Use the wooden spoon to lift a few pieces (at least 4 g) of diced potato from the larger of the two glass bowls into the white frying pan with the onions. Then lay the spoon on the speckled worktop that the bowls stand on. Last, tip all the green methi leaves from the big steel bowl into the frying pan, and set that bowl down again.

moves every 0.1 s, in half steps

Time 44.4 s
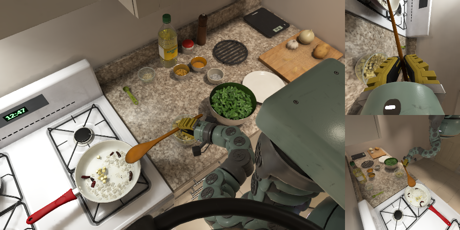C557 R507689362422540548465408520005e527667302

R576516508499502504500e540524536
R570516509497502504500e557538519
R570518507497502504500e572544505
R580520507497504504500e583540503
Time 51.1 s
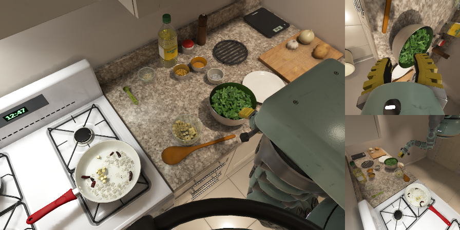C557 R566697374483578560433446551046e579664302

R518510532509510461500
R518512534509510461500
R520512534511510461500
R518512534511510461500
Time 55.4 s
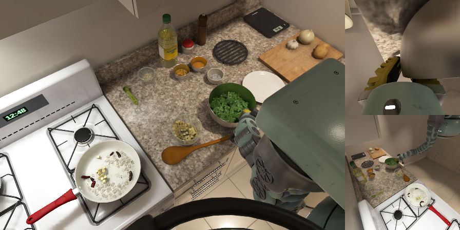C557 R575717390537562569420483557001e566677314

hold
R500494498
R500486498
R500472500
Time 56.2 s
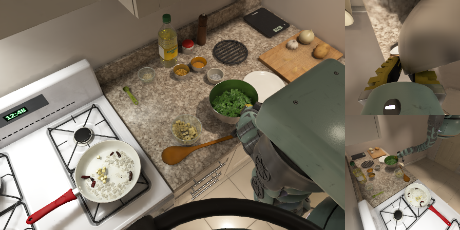C557 R574705389537563569419485557002e569672314

R491426504504496501500
R481430505502492498500
R468438508502488498500
R453450512502482498500
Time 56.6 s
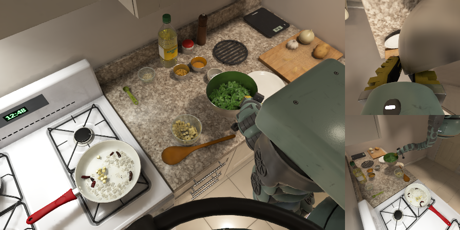C557 R570692390533562571415486551001e571666316

R436460514503476496500e497478518
R422472516503470494500
R411480518501466494500
R407486519501464494500
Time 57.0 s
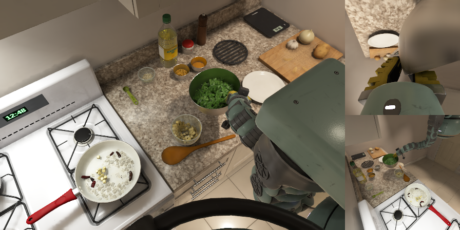C557 R554688393520561577406491532001e569662320

R403486518501462494500
R403488518501462496500
R403490516501462496500
R406490515501462494500
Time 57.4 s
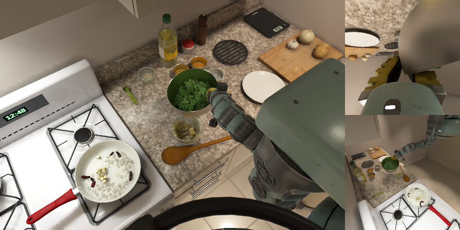C557 R534686396503561580400496507001e563661326

R406488511499460494500
R415488510499460494500
R421488508501460496500
R431492501501462496500
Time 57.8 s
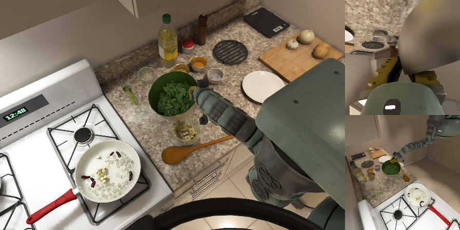C557 R517684398484561577402501479001e558659332

R436492496499462494500
R442492495499462494500e489494514
R448492494499462494500e491494515
R448492494499462494500
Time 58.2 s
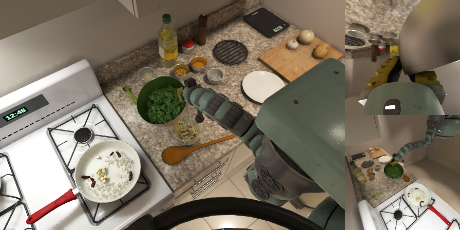C557 R506683397468563571412507454001e556657336

R447492492499462494500
R447492492499462494500e485494517
R451492491499462494500e479502516
R449492492499462494500
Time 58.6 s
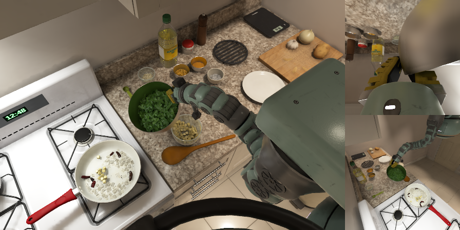C557 R497682396455565561425511434001e552656340

R449490492499462494500
R449492492497462493500
R450492493497462493500
R450490493499464494500
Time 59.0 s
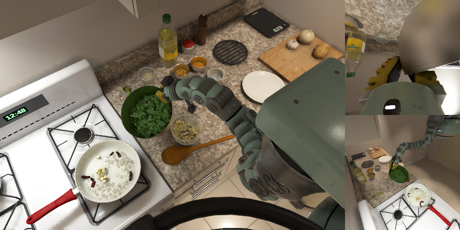C557 R486681394445569547446513417001e546654344

R451492491499466494500
R457494492499470496500
R464494495499474496500
R472494495499478496500
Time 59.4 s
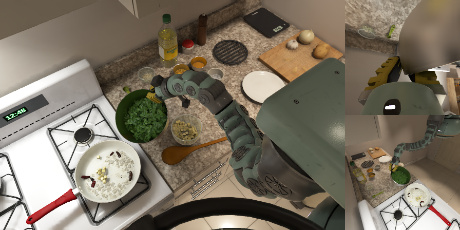C557 R477680392438572532469515406001e539653348

R478492498498484498500
R488496498
hold
hold
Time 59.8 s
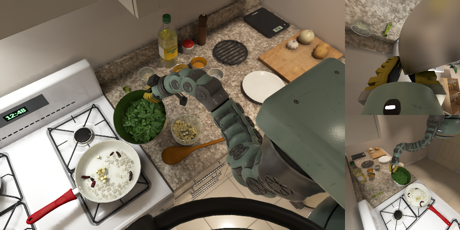C557 R474679392437572529474516405001e536652349

hold
hold
hold
R498496502498498502500
hold
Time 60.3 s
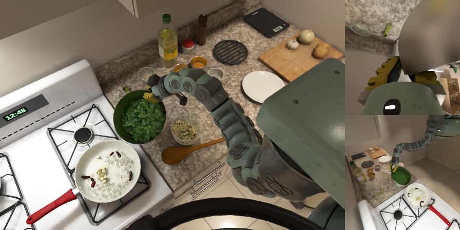C557 R474679392437572528474515405001e536652349

hold
hold
R488494498502496498500
R474492497505490495500
R456488494510484492500
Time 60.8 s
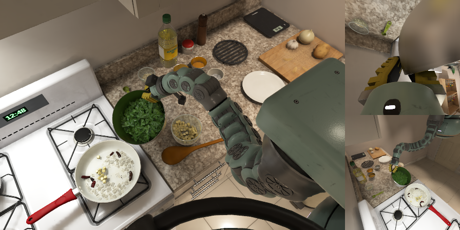C557 R472679392437573528478518404001e534651350

R448486494514482490500
R439482491518476489500
R433482489519474487500
R427478490521472488500
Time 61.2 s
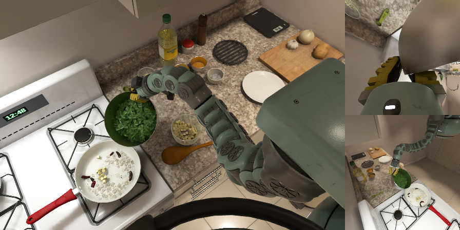C557 R460676390439574527495531405001e522648350

R425478490521472486500
R425480488523470486500
R423478486523470486500
R428480484523472486500
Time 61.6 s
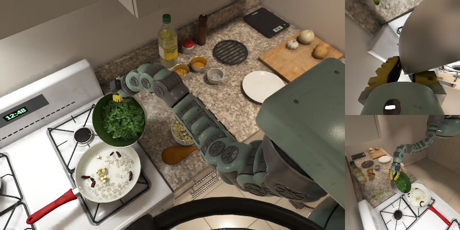C557 R445673388440576526518544412001e506643347

R432478483525472486500
R437480476527472489500
R443482467528474493500
R453482459529476497500
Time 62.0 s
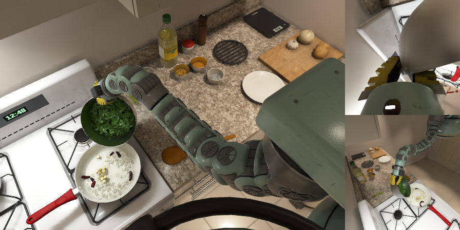C557 R432670383441575528538557427001e494638342

R458480451531478500500
R467484447530480502500
R472486446531480506500
R479488449531484510500
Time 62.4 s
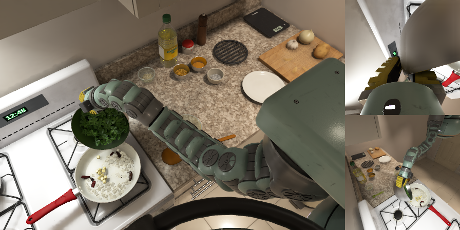C557 R425666372435567535546572448001e493643335

R485490450530486512500
R492492454528490511500
R496492455530490514500
R498492457527492517500
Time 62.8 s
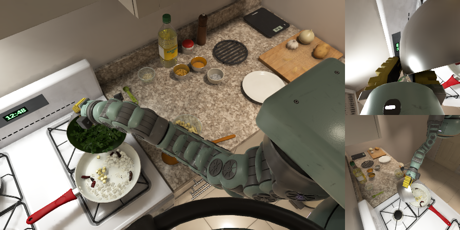C557 R423665362426553542542585468001e498651328

R500496457527492517500
R501496460527492517500
R503496460527492517500e532530482
R505498460525492519500
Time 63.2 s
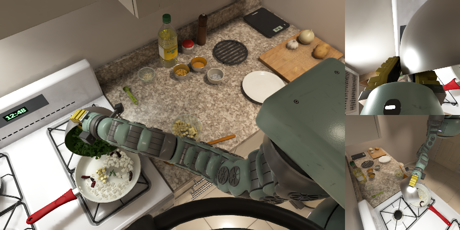C557 R423664354419535546533594486001e505658324

R505498462523492519500
R505500462523492519500
R505498462525492519500
R509502465525492517500
